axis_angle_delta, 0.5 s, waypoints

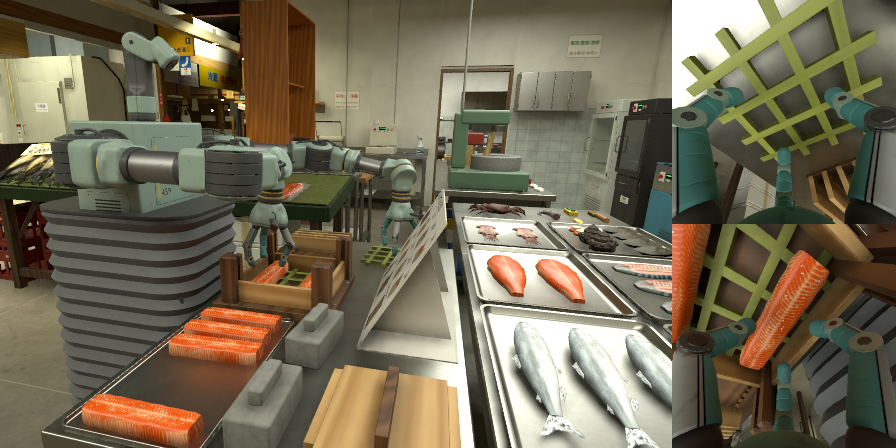R 342 12 94, -10 0 -99, -99 -2 10, 64, tips 0 -42 147, 34 20 146, -34 20 146. L 645 397 43, 0 0 -100, -9 -100 0, 97, tips 0 57 147, 49 -28 147, -49 -28 147. Base. Camera 743 -902 427, -23 94 -24, 97 24 1

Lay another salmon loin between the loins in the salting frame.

right position: 2.4 -6.3 5.4; rotation: 0.08 -0.05 1.00 21.1; gripper: 6.7; thumb: 0.0 0.0 0.0; index: 0.2 0.1 0.0; middle: -0.3 0.1 0.0
left position: 0.0 0.0 0.0; gripper: 9.7; thumb: 0.0 -0.1 0.0; index: 0.0 0.0 0.0; middle: 0.0 0.0 0.0
base: 0.0 0.0 0.0
